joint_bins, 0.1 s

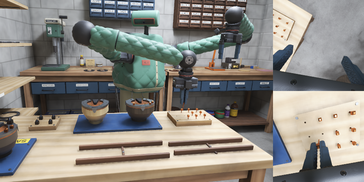R joints 108 40 -111 109 -80 77 -99, 742 -139 922, 0 0 -100, 27 96 0, 8. L joints 111 42 -92 104 -72 98 -116, 734 149 1141, 0 0 -100, 0 100 0, 110. Torso joints 571. Base. Camera 1479 -757 1198, -87 42 -24, 43 90 2

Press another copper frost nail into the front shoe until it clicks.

131 135 129 130 129 132 123 0 128 128 128 128 128 128 128 255 128 128 128 128
